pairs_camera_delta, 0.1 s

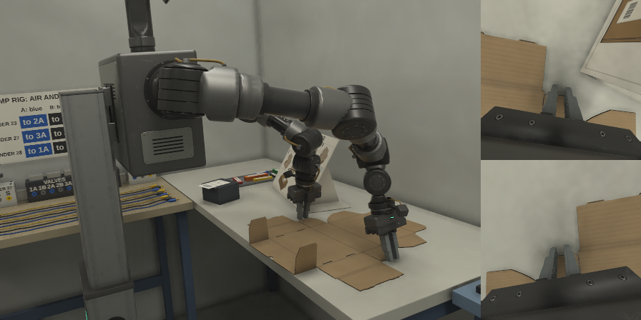R 413 261 1170, 21 98 2, -85 19 -49, 14. L 222 198 1527, 0 91 41, 91 -17 39, 14. Base. Camera 540, -7 -98 -21

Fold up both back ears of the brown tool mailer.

R: position x=-6 y=-12 z=+4 rotation rx=+4.1 ry=+3.9 rz=-4.3 grip=+1 | L: position x=+0 y=-10 z=-9 rotation rx=+1.5 ry=-2.0 rz=-6.5 grip=+1 | base forward=+0 left=+0 turn_left=+0.0
